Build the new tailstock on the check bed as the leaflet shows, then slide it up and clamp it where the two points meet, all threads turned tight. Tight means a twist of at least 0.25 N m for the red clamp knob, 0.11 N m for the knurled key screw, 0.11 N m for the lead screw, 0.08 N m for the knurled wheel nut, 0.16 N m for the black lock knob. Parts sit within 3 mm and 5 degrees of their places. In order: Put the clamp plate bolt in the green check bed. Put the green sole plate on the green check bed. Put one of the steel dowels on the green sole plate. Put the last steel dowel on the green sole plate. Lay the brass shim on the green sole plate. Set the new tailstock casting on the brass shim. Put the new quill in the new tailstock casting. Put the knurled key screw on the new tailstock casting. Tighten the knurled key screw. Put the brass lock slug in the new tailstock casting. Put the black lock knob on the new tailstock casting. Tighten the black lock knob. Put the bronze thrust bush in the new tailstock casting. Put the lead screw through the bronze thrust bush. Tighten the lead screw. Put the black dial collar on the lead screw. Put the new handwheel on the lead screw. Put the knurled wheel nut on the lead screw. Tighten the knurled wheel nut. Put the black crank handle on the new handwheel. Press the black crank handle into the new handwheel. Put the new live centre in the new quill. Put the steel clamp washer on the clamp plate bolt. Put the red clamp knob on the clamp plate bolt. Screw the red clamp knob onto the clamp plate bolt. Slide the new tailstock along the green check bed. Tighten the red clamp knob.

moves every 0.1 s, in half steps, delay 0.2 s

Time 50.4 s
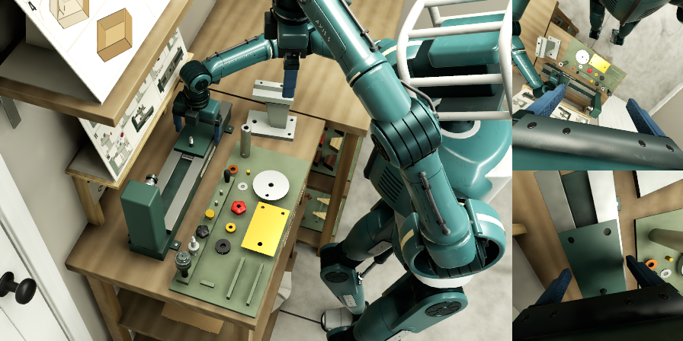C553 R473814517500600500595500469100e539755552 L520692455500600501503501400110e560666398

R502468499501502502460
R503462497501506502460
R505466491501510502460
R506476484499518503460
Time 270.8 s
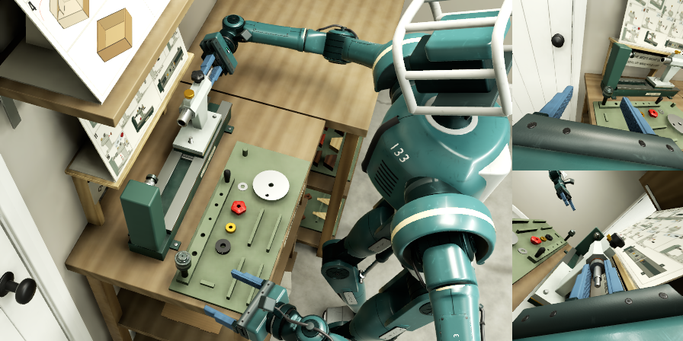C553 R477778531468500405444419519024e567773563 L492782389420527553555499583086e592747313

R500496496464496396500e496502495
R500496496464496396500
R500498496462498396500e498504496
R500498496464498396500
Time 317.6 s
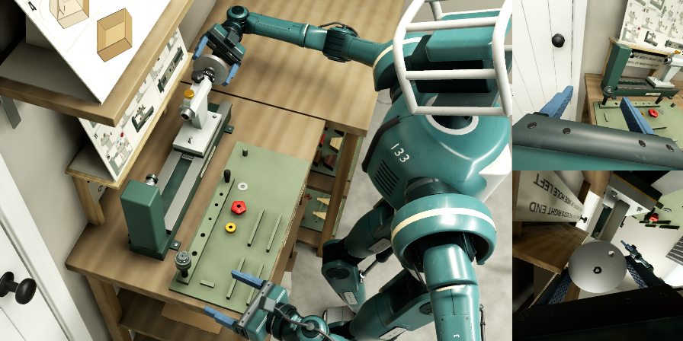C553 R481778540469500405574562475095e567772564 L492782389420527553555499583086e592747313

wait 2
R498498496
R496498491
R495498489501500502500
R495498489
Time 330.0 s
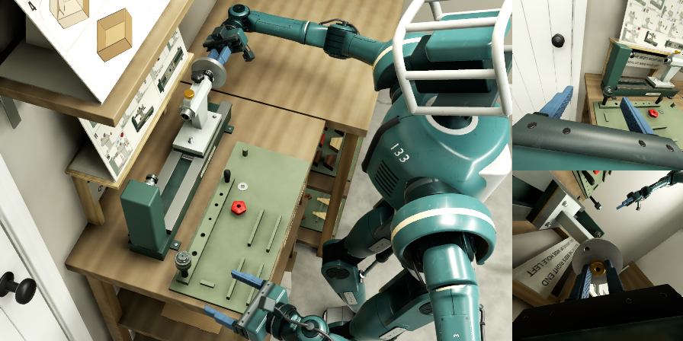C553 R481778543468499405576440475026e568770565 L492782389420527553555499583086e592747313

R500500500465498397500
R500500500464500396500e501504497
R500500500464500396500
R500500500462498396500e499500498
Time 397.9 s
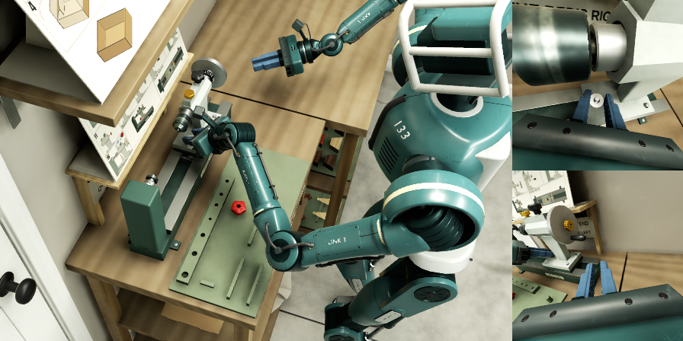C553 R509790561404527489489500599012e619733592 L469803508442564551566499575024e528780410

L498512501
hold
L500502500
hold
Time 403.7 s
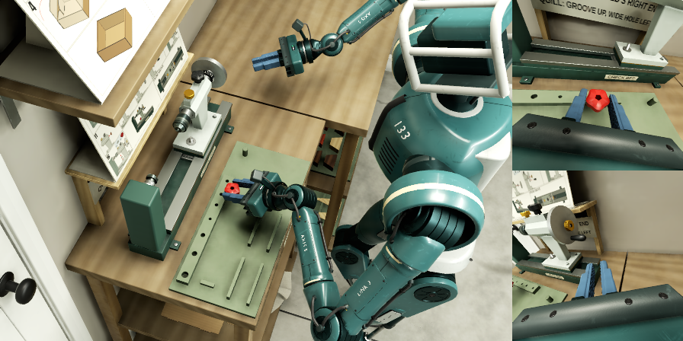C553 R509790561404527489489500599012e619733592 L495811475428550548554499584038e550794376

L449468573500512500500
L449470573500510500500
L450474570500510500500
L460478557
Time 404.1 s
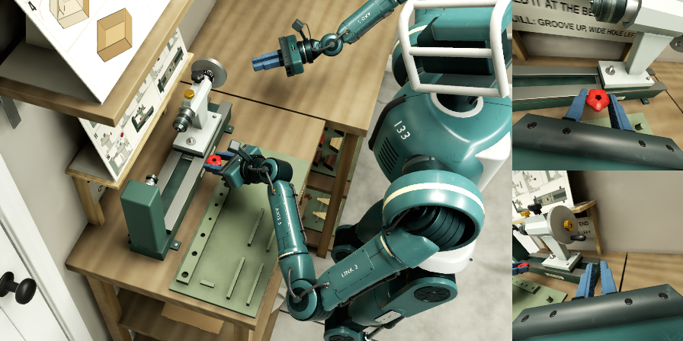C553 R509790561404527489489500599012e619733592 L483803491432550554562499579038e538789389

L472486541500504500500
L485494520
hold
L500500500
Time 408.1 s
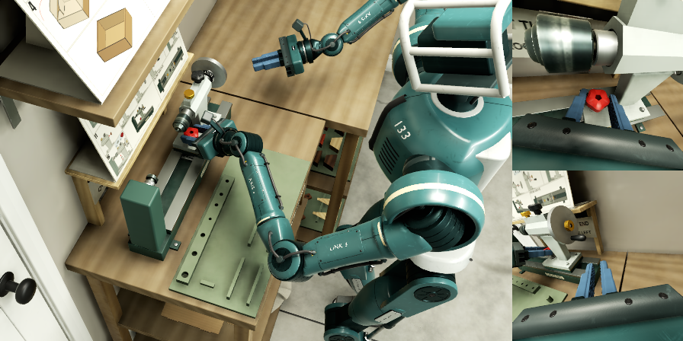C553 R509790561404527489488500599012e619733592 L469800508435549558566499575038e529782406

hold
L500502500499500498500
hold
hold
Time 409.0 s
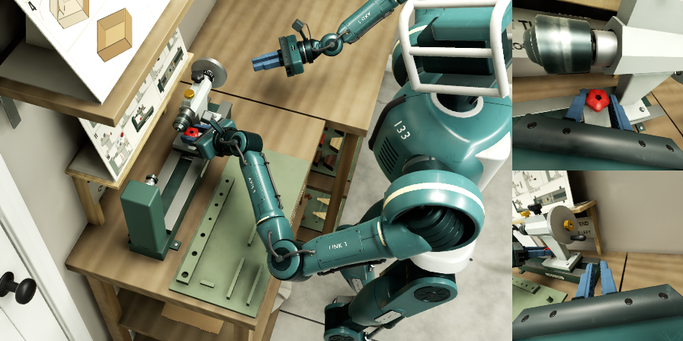C553 R509790561404527489489500599012e619733592 L469799508435551557566499575038e529781406

hold
hold
hold
L500504500
L500510500
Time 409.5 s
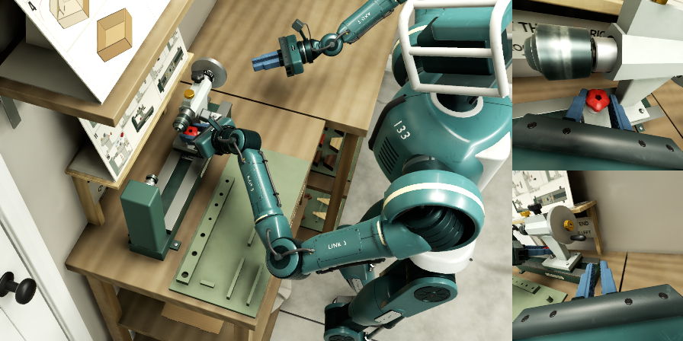C553 R509790561404527489489500599012e619733592 L469799508436551557566499575038e528780406

L501512502
L499510503
L500510500
L500508500
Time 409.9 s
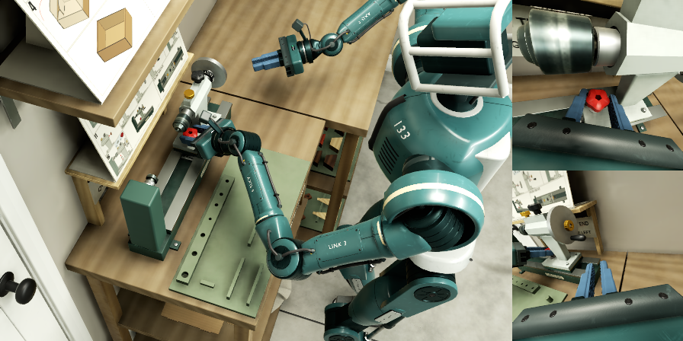C553 R509790561404527489489500599012e619733592 L468801508436551557566499575038e529781406

hold
hold
hold
hold
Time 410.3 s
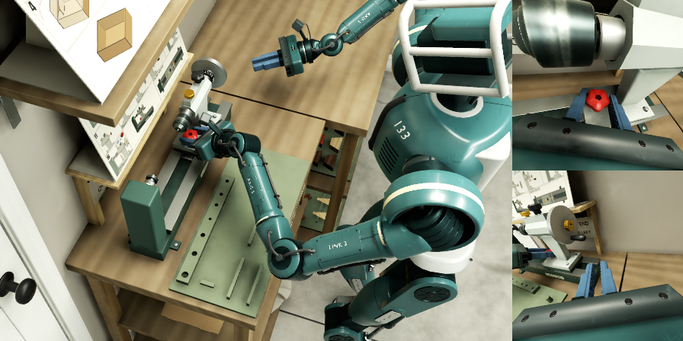C553 R509790561404527489489500599012e619733592 L468802508435551557566499575038e529781406

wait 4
L501500502500500500510
L501500502500500500508
hold
hold
L499502498502494505495
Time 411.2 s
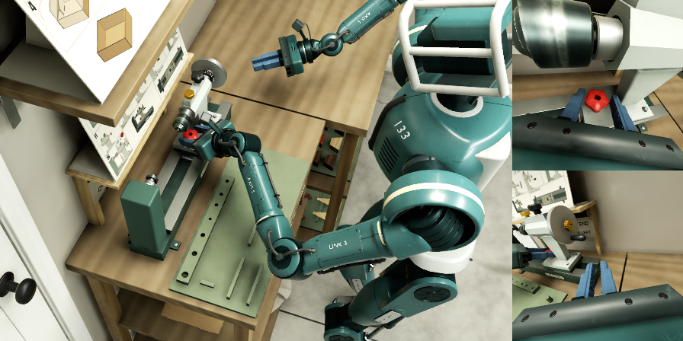C553 R509790561404527489489500599012e619733592 L469802509435551557566499575046e529781407

L500506496509478516500
L503508497514466522500
L503508497515462524500
L503506497512468521500
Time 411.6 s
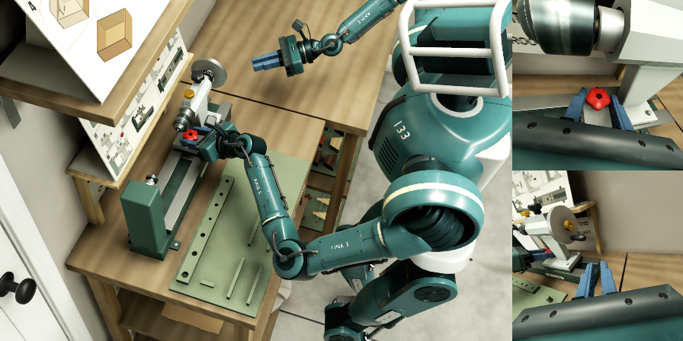C553 R509790561404527489489500599012e619733592 L468803508426543552557500582041e532785408

L503502497507484510500
hold
hold
hold
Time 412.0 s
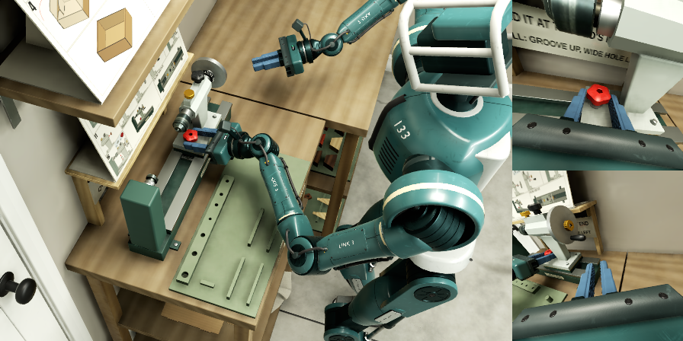C553 R509790561404527489489500599012e619733592 L469804507414531540542499591041e541792415

L492500512
L481500522500498500500
L475500522
L474500520
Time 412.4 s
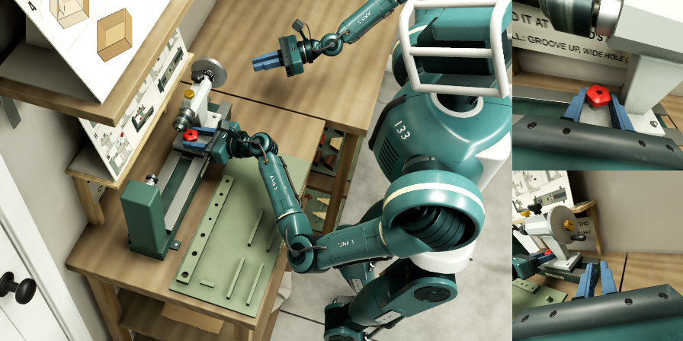C553 R509790561404527489489500599012e619733592 L467804509414531539541499591042e541792416

L474500520
L477498517
L496498500
L512498482501502502500
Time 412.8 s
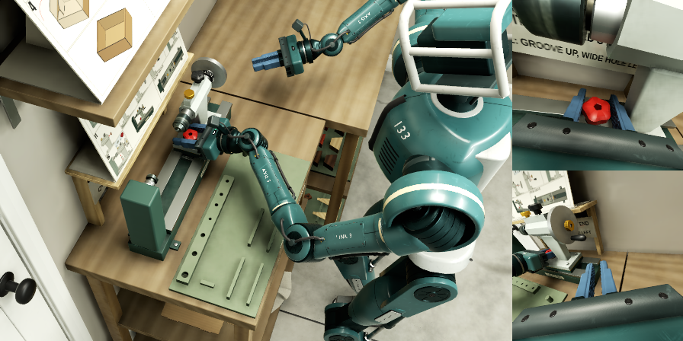C553 R509790561404527489489500599012e619733592 L461804511413531538540499592042e539788421

L522500475
L526500480
L527502481
L524502485
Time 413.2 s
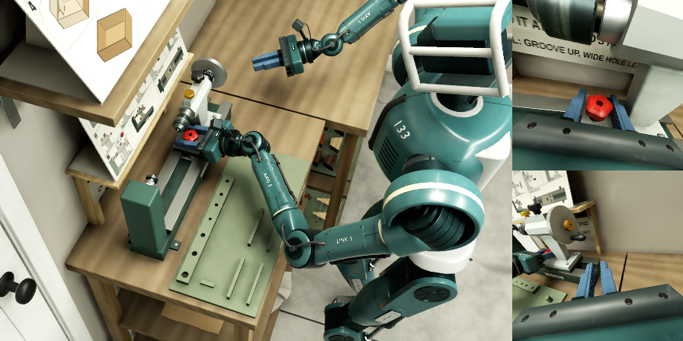C553 R509790561404527489489500599012e619733592 L464803509413530540542499591042e539790417

L508502503
L489502520
L478500525
L474500520
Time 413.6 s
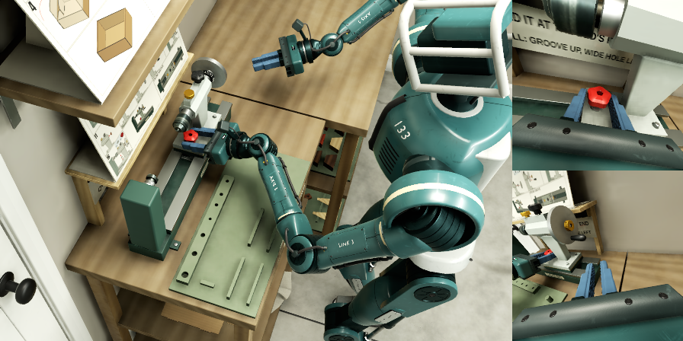C553 R509790561404527489488500599012e619733592 L467804508413530539541499591041e541792415

L474500520
L477500517
L495498498
L512498482
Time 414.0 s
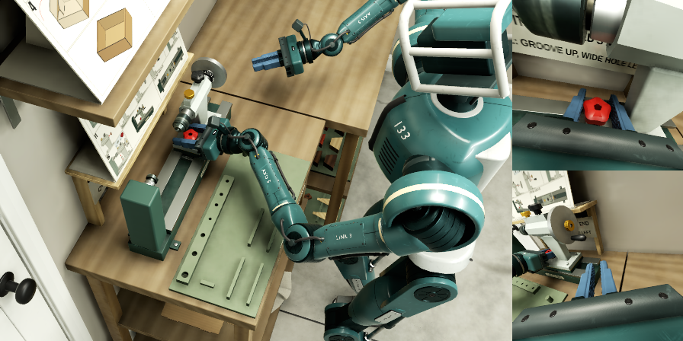C553 R509790561404527489489500599012e619733592 L461804511413530539540500591042e538788421

L522500475
L526502480
L527502481
L524502485
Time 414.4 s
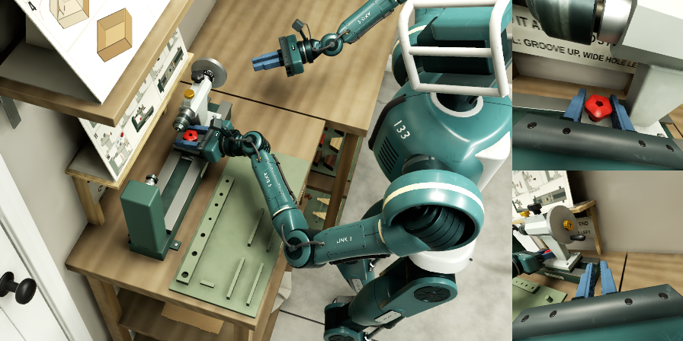C553 R509790561404527489489500599012e619733592 L464803509413530540542499591042e539790417

L508500503
L490500522
L478500525
L474502520
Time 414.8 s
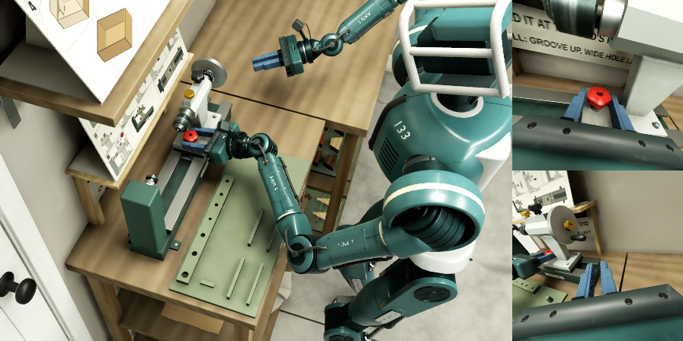C553 R509790561404527489488500599012e619733592 L467804508413530539541499591041e540791415

L474500520
L477500517
L495500498
L513500479
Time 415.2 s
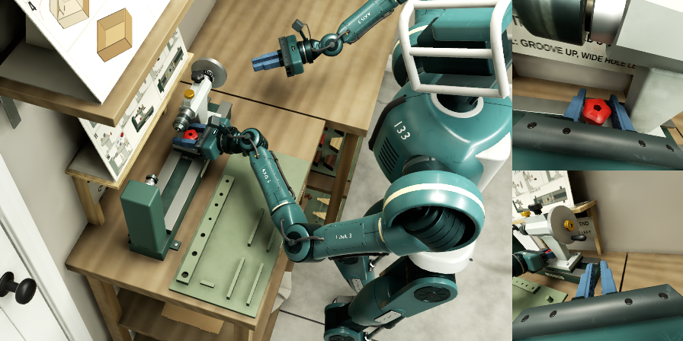C553 R509790561404527489489500599012e619733592 L461804511413530538540500592042e538788420

L522500475
L525500482
L527500481
L526500484
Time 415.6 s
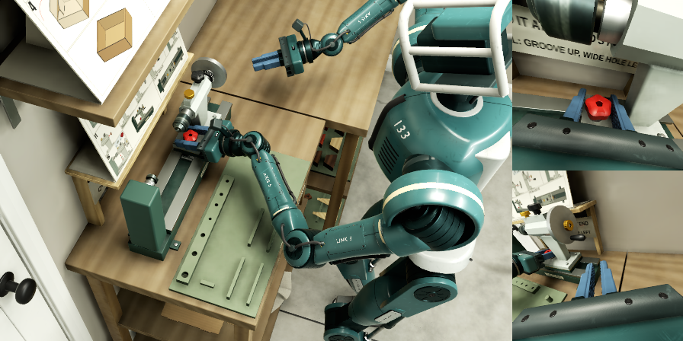C553 R509790561404527489489500599012e619733592 L464803509413530540542499591042e539789417

L508500503
L489500520
L478500525
L472502521
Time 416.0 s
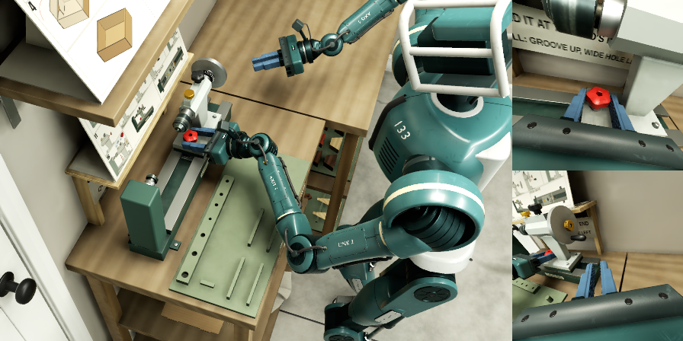C553 R509790561404527489488500599012e619733592 L467804508413530539541499591041e540791415

L474500520
L479500516
L493500499
L511500480
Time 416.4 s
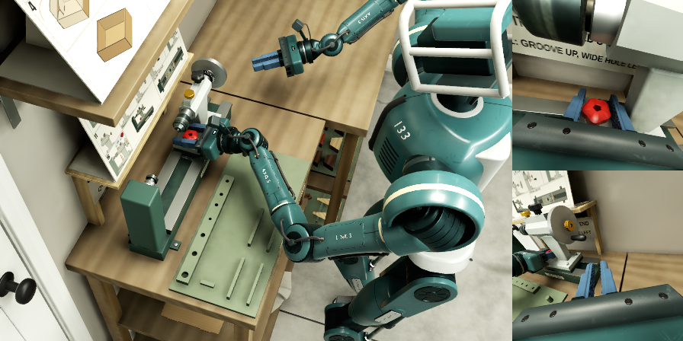C553 R509790561404527489489500599012e619733592 L461804511413530539540500592042e538788420

L522500475e512520473
L526500480
L527502481
L525500482
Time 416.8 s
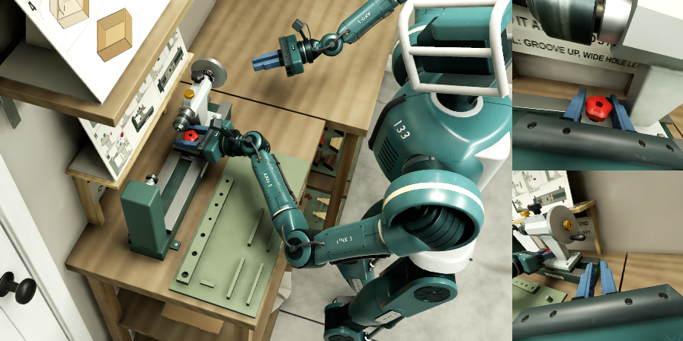C553 R509790561404527489489500599012e619733592 L464803509413530540542499591042e539790417

L516500486
hold
hold
R484512488498500501488 L512500492500498500506
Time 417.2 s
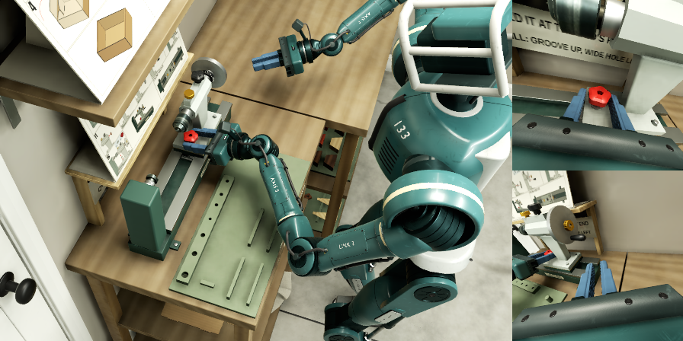C553 R509790561404527489489500599012e619733592 L469803507414530540542499591042e541792414

R465524476496502502500 L528500490
R450532466495502504500 L542502486
R438542453495500504500 L545500478
R433546449495500502500 L531498451
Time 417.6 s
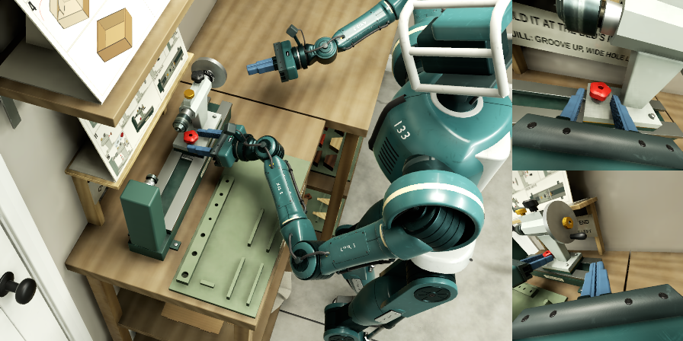C553 R504794558404526489490502599000e621747590 L473803505413530539541499591048e542794413

R434546451495502502500 L510494425
R434546451495502502500 L490494415
R438546453494502501500 L476494412
R448538462 L470494413
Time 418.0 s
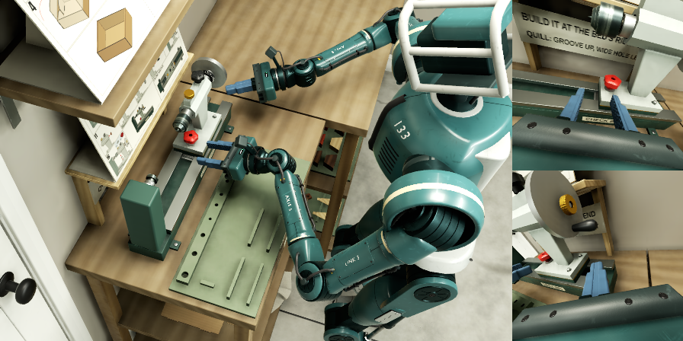C553 R489804546403523489490506599000e611770583 L478803493413531539541499591048e545797402

R464528474496502502500 L470494417
R482514488 L472496433
R497506497 L479498453
L489498476
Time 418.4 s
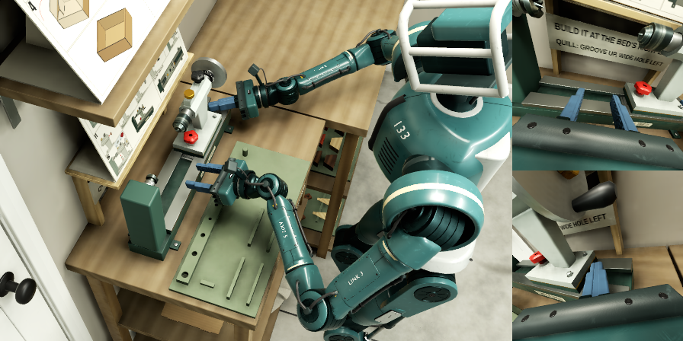C553 R479812539403521489491509599000e600782574 L472802474413531539541499591048e545794384

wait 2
L500500500
hold
R498500496
R495500489
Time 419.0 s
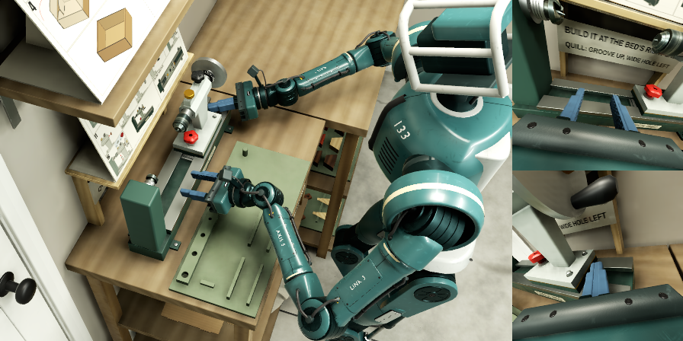C553 R479812539403521489491509599000e600783573 L470802470413531539541499591048e545792378

R494500481
R492500477
R490500472
R485500456
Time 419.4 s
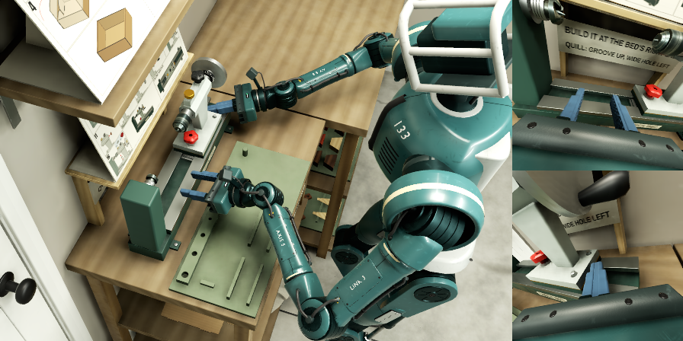C553 R478812536403522489491509599000e598784572 L470802470413531539541499591048e545792378

R481500438
R478500431
R480500435
R482500440
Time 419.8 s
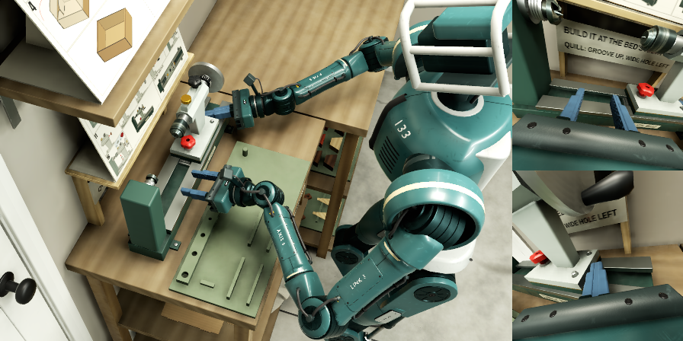C553 R476812530403522491493508599000e595785570 L470801470413531539541499591048e545792379

R483500446
R485500452
R487500456
R488500457
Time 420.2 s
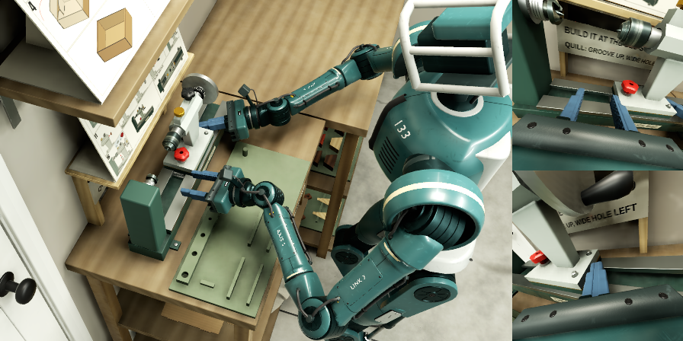C553 R472812520403522491493508599000e589788565 L470801470413531539541499591048e545792379

R488500464
R493500475
hold
hold
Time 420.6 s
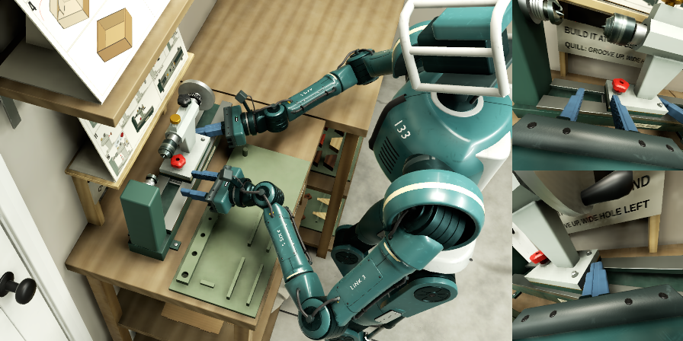C553 R471812515403522491493508599000e586790562 L470801470413531539541499591048e545792379

R493500475
R490500463
R486500454
R486500454
R492500468
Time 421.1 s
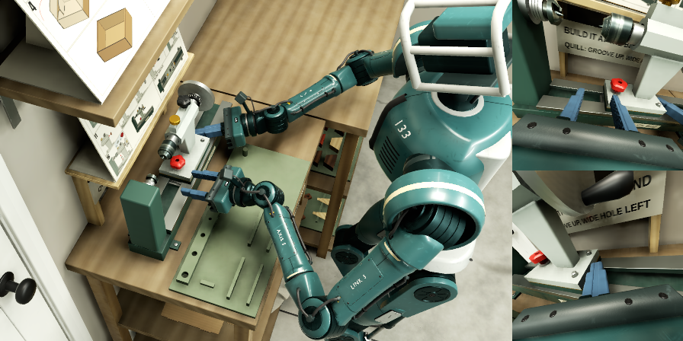C553 R470812514403522492493508599000e585790561 L470801470413531539541499591048e545792379

hold
hold
hold
R494500476
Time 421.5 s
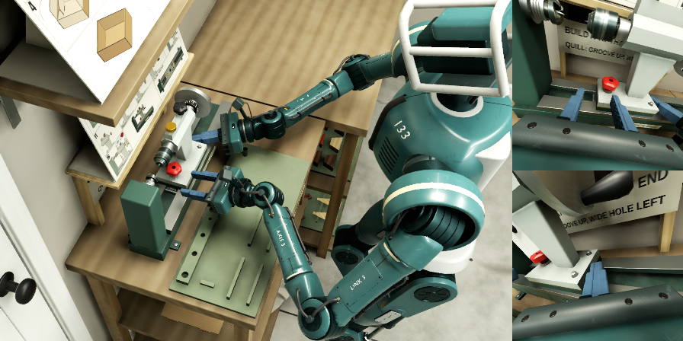C553 R469812509403522491492509599000e583791558 L470802470413531539541499591048e545792378

R491500465
R486500454
R488500453
R492500467
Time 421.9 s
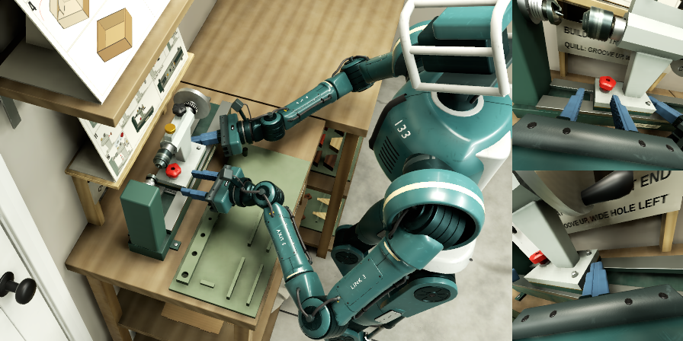C553 R468812507403522491493509599000e582792557 L470801470413531539541499591048e545792379

R495500480
hold
hold
R502498495 L490504502
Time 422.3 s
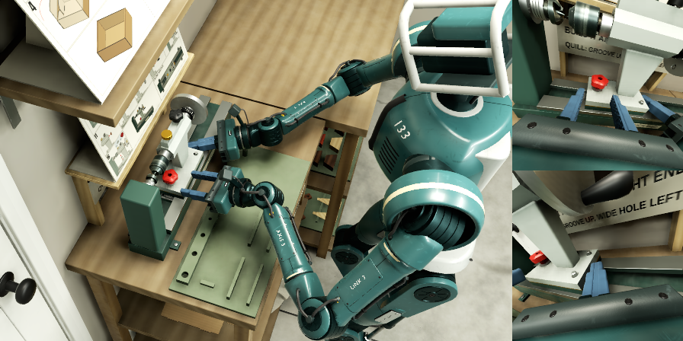C553 R467812503403522491492509599000e580793554 L470801470413531539541499591048e545792378

R508496503498496501530 L481508506
R519490522 L475508509
R531482545500496500500 L473510512499500498493
R543470562504484498500 L471508513
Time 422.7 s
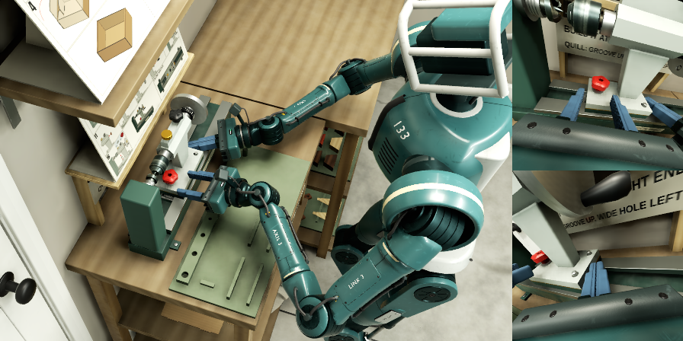C553 R468811504403521489491509599005e581793555 L467803471413531539541499591048e544792380

R553458570508470499500 L474504511
R558452571510462498500 L478502510
R558450566510458498500 L480500509
R548458553508464499500 L483500506
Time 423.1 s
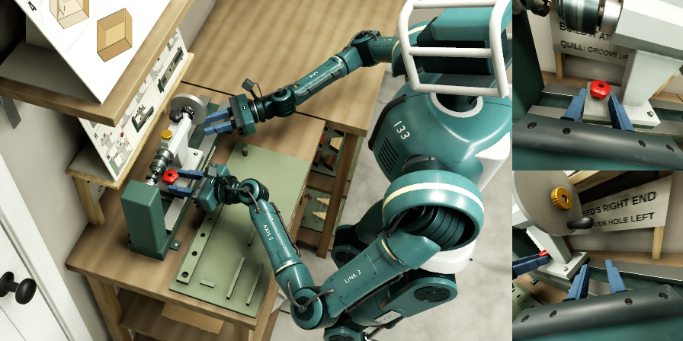C553 R478804518406523475476505597030e589782572 L461804474414531539541499591041e541791384

R535470539505474498500 L486502504
R518484520504486498500
L497500499500500500500
hold
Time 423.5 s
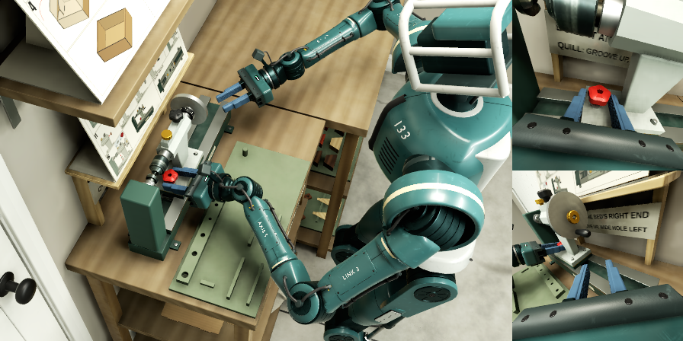C553 R488795529414526456454501589030e598761586 L458804475414531539541499591041e539790386

hold
L490500511
L479498522501500502500
L473500523
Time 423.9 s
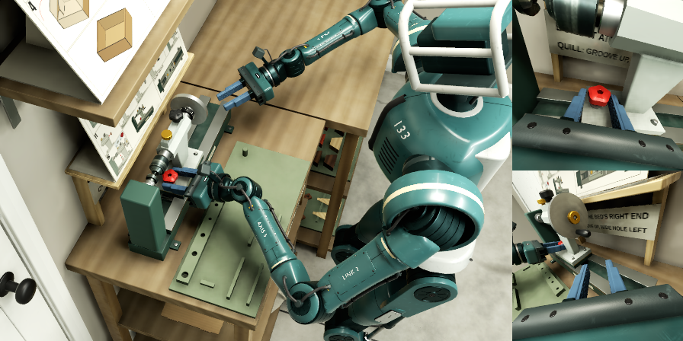C553 R488795529415526455453501588030e599759587 L458804475414531539541499591041e539790386

L472500521
L474500520
L479500516
L495500498
